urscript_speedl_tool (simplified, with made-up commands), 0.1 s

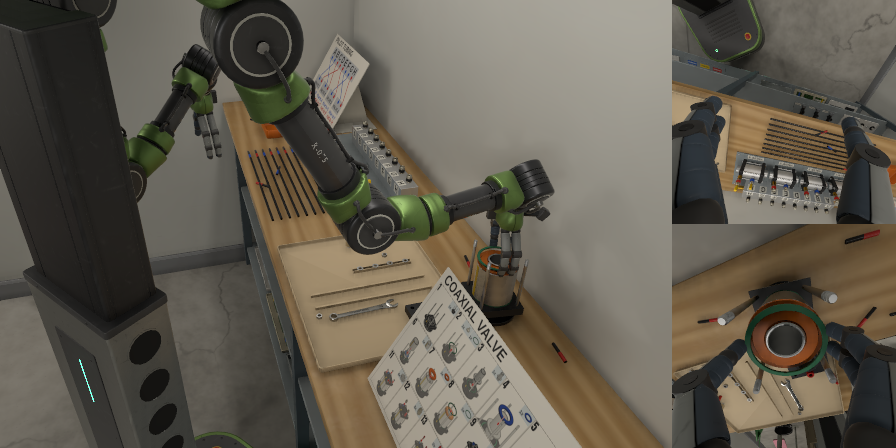R 374 760 1027, 0 100 0, 3 0 -100, 86, tips 0 -50 145, 12 52 146, -12 54 147. L -339 643 1368, 0 100 0, -46 0 89, 126, tips 0 75 145, 12 -74 147, -12 -74 147. Base. Camera 1780, 0 55 83, 100 -1 0

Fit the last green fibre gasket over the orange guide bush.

right: speedl(in_tool([0.003, -0.006, 0.006, 0.00, 0.00, 0.00]), a=5)
right: rq_move(111)
right: set_thumb([0.000, 0.000, 0.000])
right: set_index([0.000, 0.000, 0.000])
right: set_middle([0.000, 0.000, 0.000])
left: speedl(in_tool([0.000, 0.000, 0.000, 0.00, 0.00, 0.00]), a=5)
left: rq_move(0)
left: set_thumb([0.000, 0.000, 0.000])
left: set_index([0.000, 0.000, 0.000])
left: set_middle([0.000, 0.000, 0.000])
set_base([0.000, 0.000, 0.00])
